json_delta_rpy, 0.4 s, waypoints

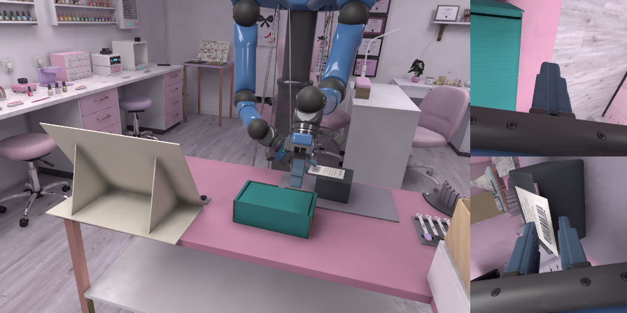R 473 141 87, 9 88 -47, -5 -47 -88, 26. L 768 117 162, 50 -2 -87, 87 -4 50, 0. Base. Camera 1536 164 546, -89 -25 -39, -28 96 4

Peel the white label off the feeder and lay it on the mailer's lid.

{"right": {"position": {"x": -0.6, "y": -0.6, "z": 0.2}, "grip": 0.00}, "left": {"position": {"x": 0.2, "y": -0.2, "z": 0.5}}, "base": {"forward": 0.0, "left": 0.1, "turn_left": 0.1}}
